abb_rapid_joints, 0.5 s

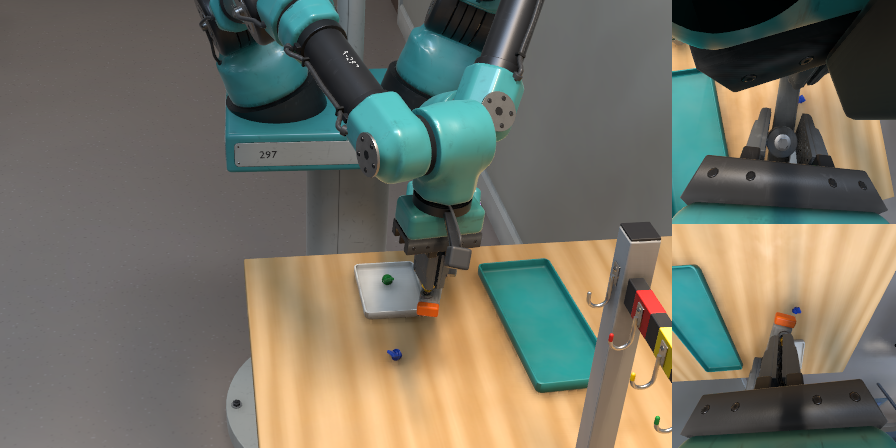R joints -15 66 44 157 -78 10, 766 24 147, -2 -6 -100, 21 -98 5, 3. L joints -12 46 93 107 -14 -122, 706 43 117, 62 -17 -77, -26 -97 0, 32. Camera 1777 -190 868, -84 8 -54, 8 100 2
T_ROB_R: MoveAbsJ [-15.3,66.1,44.4,157.5,-78.3,9.6], vmax, fine, tool0;
T_ROB_R: g_MoveTo 2.7;
T_ROB_L: MoveAbsJ [-12.3,45.5,93.1,107.4,-14.4,-122.3], vmax, fine, tool0;
T_ROB_L: g_MoveTo 32.3;

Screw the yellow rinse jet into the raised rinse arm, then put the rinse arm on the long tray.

T_ROB_R: MoveAbsJ [-15.8,67.0,42.6,155.7,-80.5,-45.2], vmax, fine, tool0;
T_ROB_R: g_MoveTo 0.0;
T_ROB_L: g_MoveTo 0.0;
